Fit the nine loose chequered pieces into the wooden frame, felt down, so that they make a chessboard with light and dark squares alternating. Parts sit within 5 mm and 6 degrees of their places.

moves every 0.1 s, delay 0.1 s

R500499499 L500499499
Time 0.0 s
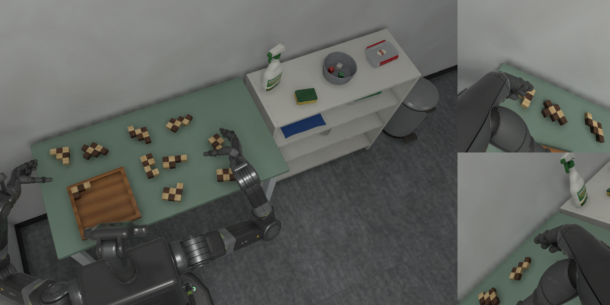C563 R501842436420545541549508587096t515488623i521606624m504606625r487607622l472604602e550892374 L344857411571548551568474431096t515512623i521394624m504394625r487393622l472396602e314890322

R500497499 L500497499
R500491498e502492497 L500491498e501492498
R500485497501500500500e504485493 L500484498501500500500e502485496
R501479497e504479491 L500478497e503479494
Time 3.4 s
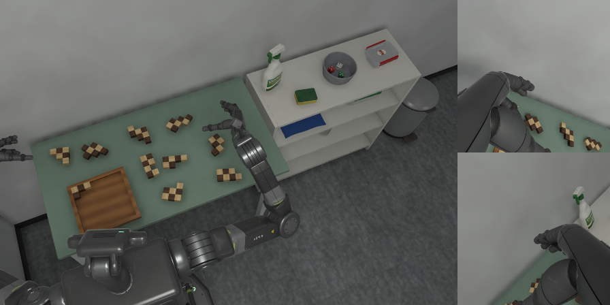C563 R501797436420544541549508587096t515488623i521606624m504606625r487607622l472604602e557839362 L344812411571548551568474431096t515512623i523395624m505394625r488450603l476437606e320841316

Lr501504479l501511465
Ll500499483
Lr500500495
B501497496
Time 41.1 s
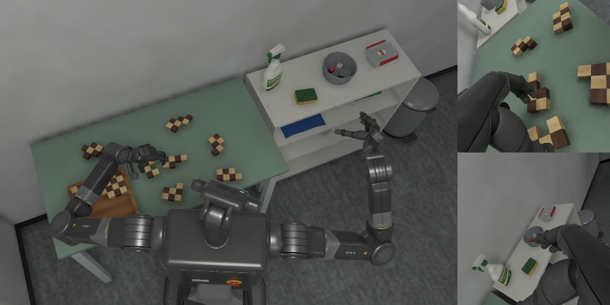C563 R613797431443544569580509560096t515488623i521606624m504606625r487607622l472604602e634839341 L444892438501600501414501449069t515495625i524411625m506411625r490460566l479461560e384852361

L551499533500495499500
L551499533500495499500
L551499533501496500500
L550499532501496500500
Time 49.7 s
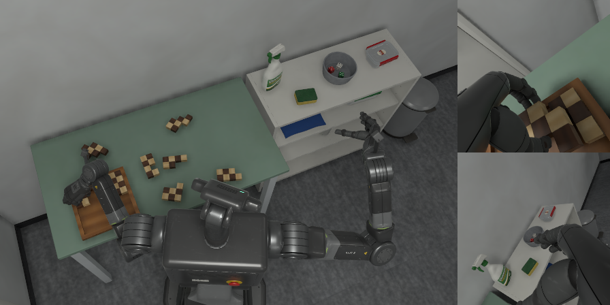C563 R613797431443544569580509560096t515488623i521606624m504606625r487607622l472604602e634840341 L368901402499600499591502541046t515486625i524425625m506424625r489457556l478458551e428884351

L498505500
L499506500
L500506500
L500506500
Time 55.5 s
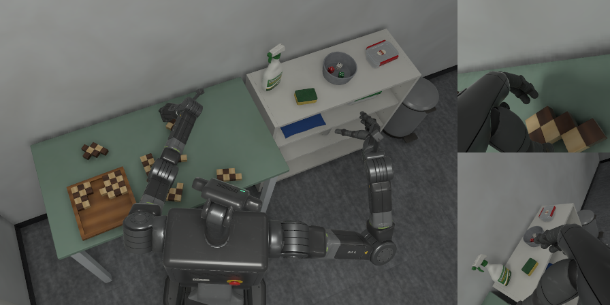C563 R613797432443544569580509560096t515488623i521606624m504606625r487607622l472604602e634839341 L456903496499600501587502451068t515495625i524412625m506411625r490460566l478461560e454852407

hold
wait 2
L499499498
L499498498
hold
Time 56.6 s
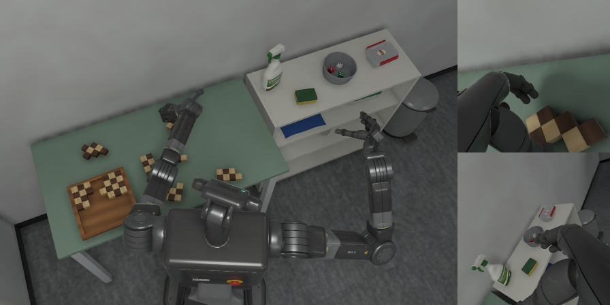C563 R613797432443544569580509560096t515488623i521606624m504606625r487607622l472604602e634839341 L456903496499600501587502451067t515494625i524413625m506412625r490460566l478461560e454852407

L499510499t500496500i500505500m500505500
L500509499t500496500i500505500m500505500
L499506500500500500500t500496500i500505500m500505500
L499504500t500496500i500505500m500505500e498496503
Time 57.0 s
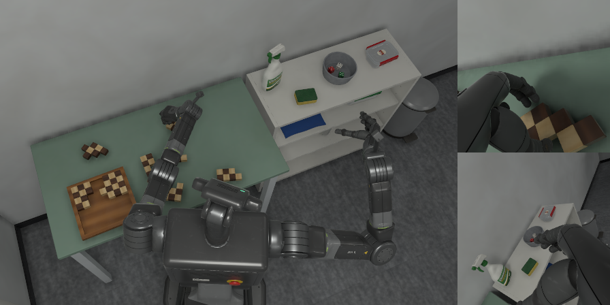C563 R613797432443544569580509560096t515488623i521606624m504606625r487607622l472604602e634839341 L456908496499600501587501451054t515488625i524421625m506419626r490460566l478461560e455852407

L499502500t500496500i500505500m500505500e496497503
Lt500501500i500499500m500505500
Lt500497500i500501500m500501500
Lt500489499i500504500m500504499r500499498l501499498
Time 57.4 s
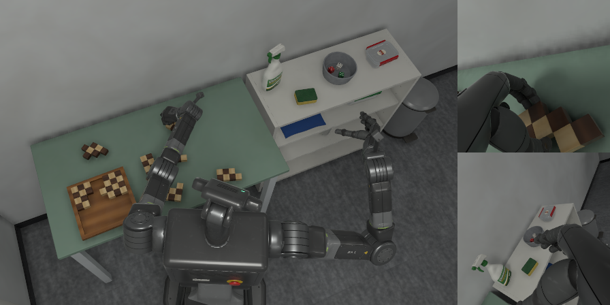C563 R613797432443544569580509560096t515488623i521606624m504606625r487607622l472604602e634839341 L456909496499600501587502451049t515487625i524424625m506424626r490460566l478461560e454851408

Lt501482498i499508499m500506498r500500497
Lt501481497m500508497l501500497
Lt501481497i499510498m500510497r500500497l501500497
Lr500500497
Lr500500497l500500498
L499498499m500509498r500500497l500500498
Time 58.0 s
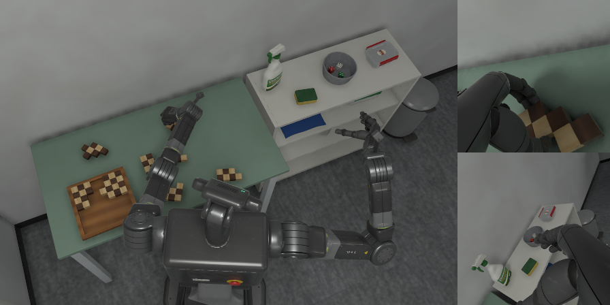C563 R613797432443544569580509560096t515488623i521606624m504606625r487607622l472604602e634839341 L456909496499600501587501451046t515486624i524425625m506424625r490460562l479461556e454851408

L499494499
L498488498500501500500r500499497l500499498
L494482494500505500500
L489478487500509500500
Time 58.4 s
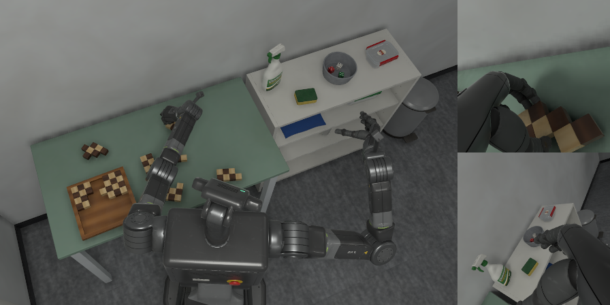C563 R613797432443544569580509560096t515488623i521606624m504606625r487607622l472604602e634839341 L456907496499600501587502451046t515486625i524425625m506424625r490460559l479460553e453852408

L483473480500514500500r500499498l500499498
L479468475500518500500
L473474469499524500500
L467488463499529500500r499498499l500499500e442519460
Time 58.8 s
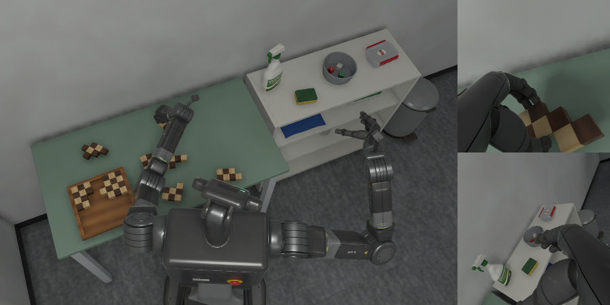C563 R613797432443544569580509560096t515488623i521606624m504606625r487607622l472604602e634839341 L449896489498600501576502435046t515486625i524425625m506424625r490459556l478459551e439862399

L463497459499532500500e436514452
L463500458499533499500
L463500458499533499500
L463499458499533499500
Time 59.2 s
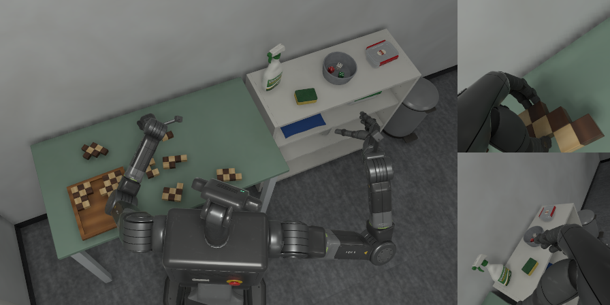C563 R613797432443544569580509560096t515488623i521606624m504606625r487607622l472604602e634839341 L434893473499600501541502409046t515486625i524425625m506424625r490457556l478458551e414868381

L462499459499533499500
L463500459500533499500
L462500459500533499500
L463499459499533499500
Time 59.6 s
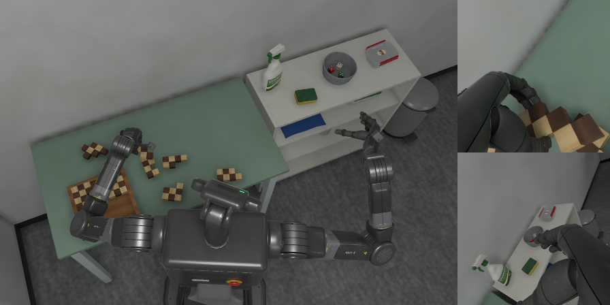C563 R613797431443544569580509560096t515488623i521606624m504606625r487607622l472604602e634840341 L419893456499600501494501400046t515486625i524425625m506424625r490457556l478458551e390860359

L462499460499533499500
L461499461499532499500e475459469
L461499462500532499500e486473475
L462499461500532499500e494485480
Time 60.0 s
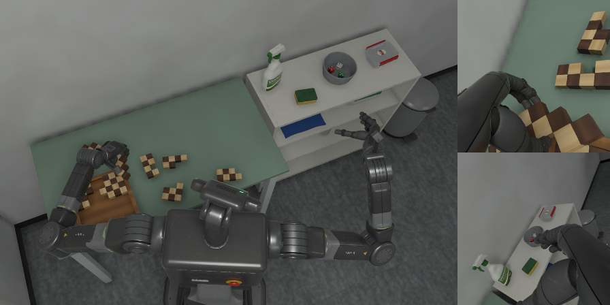C563 R613797431443544569580509560096t515488623i521606624m504606625r487607622l472604602e634840341 L403893439499600501449500414046t515486625i524425625m506424625r490457556l478458551e374841343

L464503463500531499500
L468509467499527499500
L474514474499521499500
L480514482499516500500
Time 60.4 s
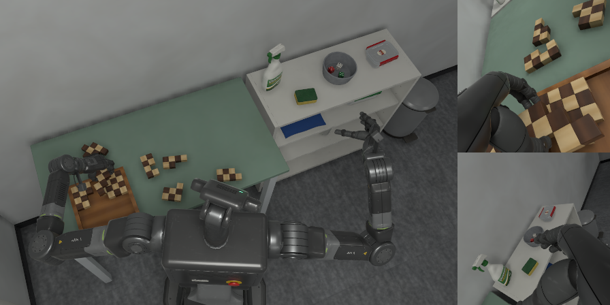C563 R613797431443544569580509560096t515488623i521606624m504606625r487607622l472604602e634840341 L388895423501600502417501445046t515486625i524425625m506424625r490457556l478458551e373838337

L488511489499509500500
L495508496
L499505500
hold
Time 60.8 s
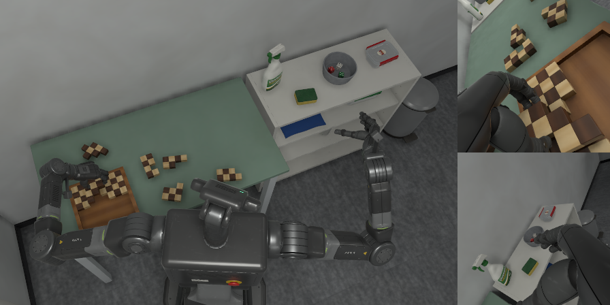C563 R612797431443544569580509560096t515488623i521606624m504606625r487607622l472604602e634840341 L383900418501600501409502458046t515486625i524425625m506424625r490457556l478458551e373839337

hold
hold
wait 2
L501500502500501500500
hold
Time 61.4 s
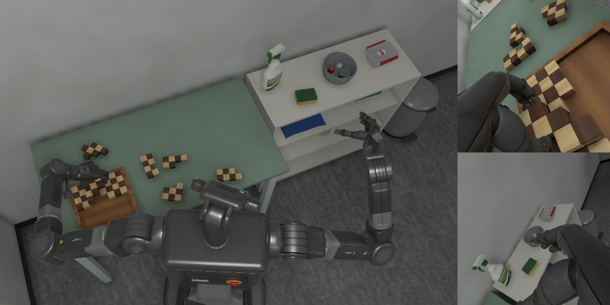C563 R612797431443544569580509560096t515488623i521606624m504606625r487607622l472604602e634840341 L383901418501600501409501458046t515486625i524425625m506424625r490457556l478458551e373839337

hold
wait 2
L500500501499499499500
L500502501499498498500
L500503501
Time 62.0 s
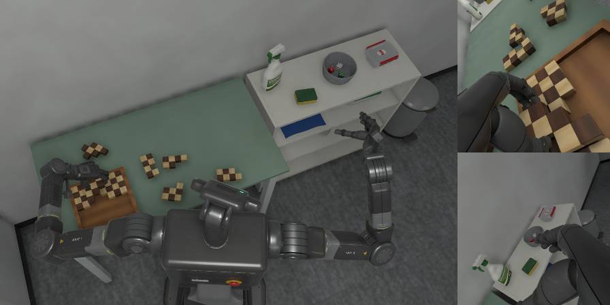C563 R612797431443544569580509560096t515488623i521606624m504606625r487607622l472604602e634840341 L383901418502600500409502458046t515486625i524425625m506424625r490457556l478458551e374840338

L500504500
L500504500
L500504501
L500503501
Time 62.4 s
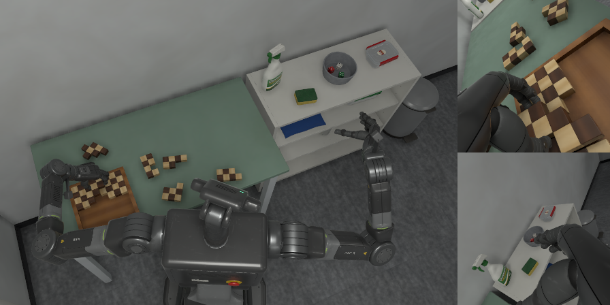C563 R612797431443544569580509560096t515488623i521606624m504606625r487607622l472604602e634840341 L383903418503600500410503457046t515486625i524425625m506424625r490457556l478458551e374840338

L500502501500501500500
L501503500
L501503501
L500499501
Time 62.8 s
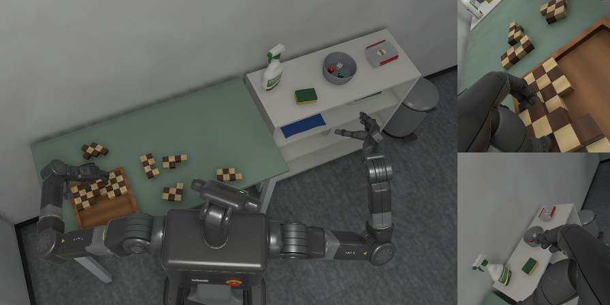C563 R612797431443544569580509560096t515488623i521606624m504606625r487607622l472604602e634840341 L383904418503600500409503458046t515486624i524425625m506424625r490457556l478458551e374841339

L500499500
hold
Lt502481497
hold
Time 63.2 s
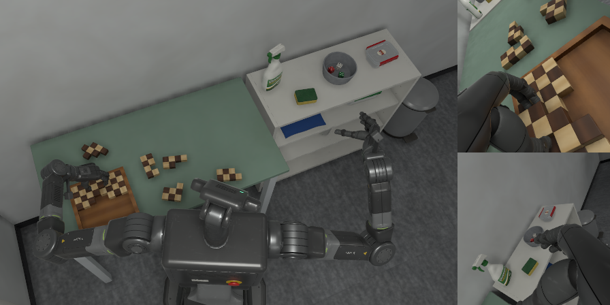C563 R612797431443544569580509560096t515488623i521606624m504606625r487607622l472604602e634840341 L383904418503600500409503458046t515486624i524425625m506425625r490457556l478458551e374841339

hold
Lt502483497i499508499m499507498
L500499501t501492499i500504499m500503499
L500498501t499500500i500499500m501500500
Lt499501500m500499500
L500498500t500502500i500498500m500498500
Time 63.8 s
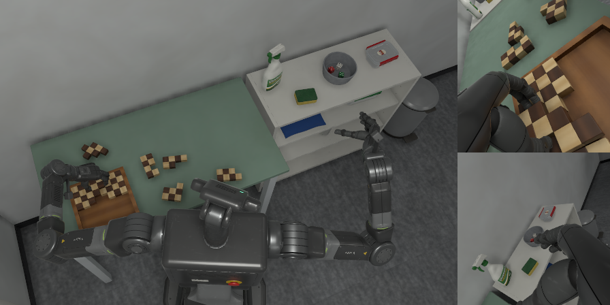C563 R612797431443544569580509560096t515488623i521606624m504606625r487607622l472604602e634840341 L383904418503600500409503458048t516487624i524424625m506424625r490457556l478458551e374841339

Lt500502500i500498500m500498500
Lt500503500i500496500m500496500
Lt500502500i500495500m500494500r500502504l501502503
Lr500501504l500501503
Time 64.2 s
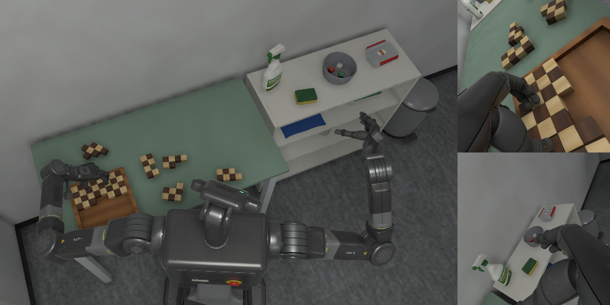C563 R612797431443544569580509560096t515488623i521606624m504606625r487607622l472604602e634840341 L383903418503600500409503458055t516490624i524420625m506420625r490457556l478458551e374841338

L500497503i500497500r500502507l500501504
L498486510500496500500t499506500i500492500m500493500l500501502
L494477519500491500500t499511500i500487500m500488500r500500504l501502504
L489481531500486501500t500516500i500484500m500484500r500500502
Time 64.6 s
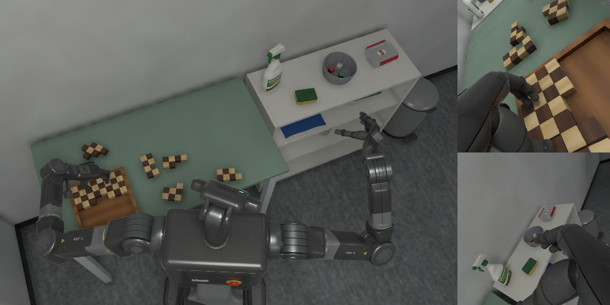C563 R612797431443544569580509560096t515488623i521606624m504606625r487607622l472604602e634840341 L382901419503600500410503456061t515491625i524416625m506415625r490459562l478460555e374840339

L486493542500481501500t500513500i500488500m500487500r500500502l501501503
L482499553500476501500
L480500558500474501500r500500501
L481502556501475501500r500500501
